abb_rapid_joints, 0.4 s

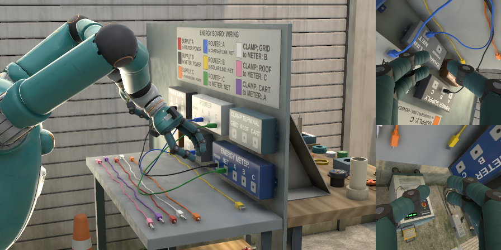R joints 144 67 -117 124 72 -82 55, 526 -251 164, 53 -42 -73, 80 54 27, 22, tips 0 -20 145, 12 19 147, -12 19 147. L joints 147 44 -100 112 86 -89 62, 503 61 221, 59 31 -74, -73 60 -34, 22, tips 0 20 145, 12 -19 147, -12 -19 147. Torso joints 423. Base. Camera 27 -1535 510, 34 92 -19, 94 -35 -1
T_ROB_R: MoveAbsJ [144.0,67.5,-117.2,123.9,72.4,-82.5,55.5], vmax, fine, tool0;
T_ROB_R: g_MoveTo 21.5;
T_ROB_R: Set_thumb [0.0,-19.6,145.2];
T_ROB_R: Set_index [11.5,19.0,146.6];
T_ROB_R: Set_middle [-11.5,19.0,146.7];
T_ROB_L: MoveAbsJ [146.8,43.8,-100.0,112.2,86.0,-89.4,62.1], vmax, fine, tool0;
T_ROB_L: g_MoveTo 21.9;
T_ROB_L: Set_thumb [0.0,19.8,145.3];
T_ROB_L: Set_index [11.5,-18.9,146.7];
T_ROB_L: Set_middle [-11.5,-19.4,146.8];
Set_torso [423.2];
Set_base [0.0,0.0,0.0];

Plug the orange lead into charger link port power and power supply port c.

T_ROB_R: MoveAbsJ [140.1,60.2,-117.1,115.4,79.1,-88.9,67.7], vmax, fine, tool0;
T_ROB_R: g_MoveTo 21.9;
T_ROB_R: Set_thumb [0.0,-19.9,145.3];
T_ROB_R: Set_index [11.5,19.2,146.7];
T_ROB_R: Set_middle [-11.5,19.2,146.8];
T_ROB_L: MoveAbsJ [144.2,49.0,-103.8,114.3,89.2,-95.5,71.7], vmax, fine, tool0;
T_ROB_L: g_MoveTo 22.5;
T_ROB_L: Set_thumb [0.0,20.1,145.4];
T_ROB_L: Set_index [11.5,-19.0,147.3];
T_ROB_L: Set_middle [-11.5,-19.9,146.0];
Set_base [0.0,-0.1,0.0];
